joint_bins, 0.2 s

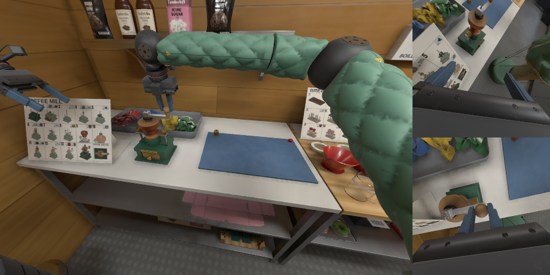R joints 109 1 -86 94 -81 92 -89, 621 297 263, 18 2 -98, 5 -100 -1, 28. L joints 91 105 -67 109 138 -92 -47, 470 635 312, 19 -67 -72, -89 -42 15, 110. Torso joints 481. Camera 144 27 487, 80 18 -58, 22 -98 0

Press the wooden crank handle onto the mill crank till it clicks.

128 128 127 128 127 128 128 101 128 128 128 128 128 128 128 255 128
